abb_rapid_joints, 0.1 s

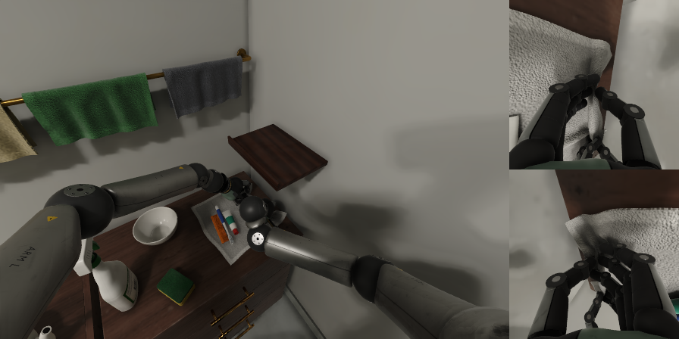R joints 35 16 -67 88 57 -91 -118, 619 -129 40, 52 -31 -80, -37 76 -53, 1, tips 0 -6 144, 23 16 145, 0 13 148, -23 -2 144. L joints 76 10 -108 56 -26 2 -103, 730 -55 40, 40 -50 -77, 34 -70 63, 2, tips 0 10 145, 23 -1 145, 0 -10 148, -23 -17 146. Torso joints 773. Base. Head -8 42. Camera 139 -12 707, 73 -10 -67, -14 -99 0
T_ROB_R: MoveAbsJ [34.9,16.2,-67.0,88.2,57.5,-90.8,-117.6], vmax, fine, tool0;
T_ROB_R: g_MoveTo 1.1;
T_ROB_R: Set_thumb [0.0,-5.8,144.0];
T_ROB_R: Set_index [23.0,16.4,144.6];
T_ROB_R: Set_middle [0.0,12.9,148.3];
T_ROB_R: Set_ring [-23.0,-2.3,143.8];
T_ROB_L: MoveAbsJ [76.3,10.3,-107.8,56.2,-26.1,1.6,-102.9], vmax, fine, tool0;
T_ROB_L: g_MoveTo 2.5;
T_ROB_L: Set_thumb [0.0,10.3,145.2];
T_ROB_L: Set_index [23.0,-0.9,145.3];
T_ROB_L: Set_middle [0.0,-9.9,147.9];
T_ROB_L: Set_ring [-23.0,-17.2,145.7];
Set_torso [773.2];
Set_base [0.0,0.0,0.0];
Set_head [-8.0,41.9];

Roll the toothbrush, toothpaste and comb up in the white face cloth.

T_ROB_R: g_MoveTo 36.1;
T_ROB_R: Set_thumb [0.0,-29.8,145.0];
T_ROB_R: Set_index [23.0,28.4,146.6];
T_ROB_R: Set_middle [0.0,28.0,146.3];
T_ROB_R: Set_ring [-23.0,26.7,146.8];
T_ROB_L: g_MoveTo 35.2;
T_ROB_L: Set_thumb [0.0,29.3,145.2];
T_ROB_L: Set_index [23.0,-26.9,146.3];
T_ROB_L: Set_middle [0.0,-25.9,146.9];
T_ROB_L: Set_ring [-23.0,-28.2,146.7];
